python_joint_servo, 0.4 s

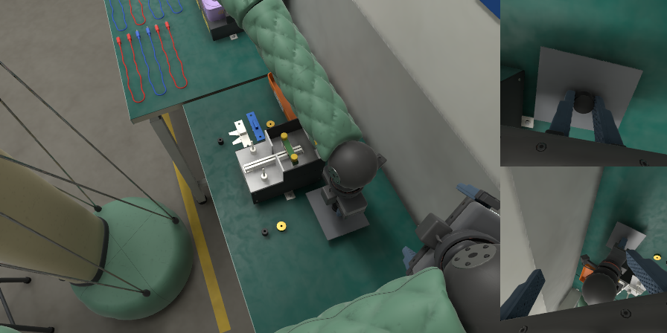R joints 38 29 -18 88 66 -91 66, 898 -269 329, 22 56 -80, -61 -56 -56, 110. L joints 67 8 -100 66 -107 70 -100, 815 -125 50, 0 1 -100, 28 -96 -1, 25. Torso joints 916. Base. Camera 666 -416 836, -6 47 -88, 99 -6 -10
right.servo_j([0.660, 0.498, -0.311, 1.544, 1.146, -1.596, 1.156])
right.gripper.move(0.110)
left.servo_j([1.175, 0.133, -1.747, 1.159, -1.868, 1.214, -1.745])
left.gripper.move(0.025)
torso.move(0.916)
base.move(0.000, 0.000, 0.000)

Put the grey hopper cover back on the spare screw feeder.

left.servo_j([1.262, 0.179, -1.714, 1.290, -1.825, 1.302, -1.694])
left.gripper.move(0.000)
